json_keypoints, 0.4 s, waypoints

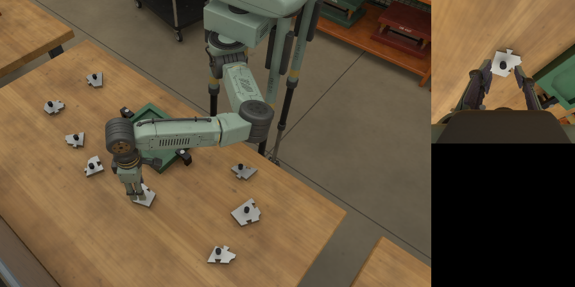R 758 37 67, 0 0 -100, -82 -57 0, 46. Base. Camera 1048 508 963, -49 -34 -80, -56 83 0
{"arm": {"points": [758.1, 36.3, 187.0, 785.2, 55.8, 67.2, 731.3, 17.9, 66.9]}, "base": [0.0, 0.0, 0.000]}

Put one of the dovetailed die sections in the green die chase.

{"arm": {"points": [758.1, 36.2, 157.0, 769.1, 44.3, 37.1, 747.4, 29.0, 37.0]}}
